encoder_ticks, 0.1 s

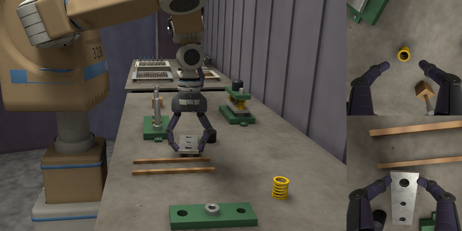R joints 109 22 -119 114 -69 7 8, 344 -221 30, -2 -10 -99, -99 16 0, 47, tips 0 -32 146, 0 32 146. L joints 118 19 -127 94 -61 23 -157, 430 214 86, 0 0 -100, -77 -64 0, 56, tips 0 36 146, 0 -36 146. Torso joints 488. Base. Camera 215 -995 360, 11 95 -30, 99 -11 0
3286,2299,691,3345,1263,2123,2139,47,0,-32,146,0,32,146,3396,2261,607,3120,1356,2311,258,56,0,36,146,0,-36,146,488,0,0,2048

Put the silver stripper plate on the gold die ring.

3297,2350,678,3376,1260,2112,2103,32,0,-2,135,0,-11,127,3396,2261,607,3119,1356,2311,258,56,0,36,146,0,-36,146,488,0,0,2048
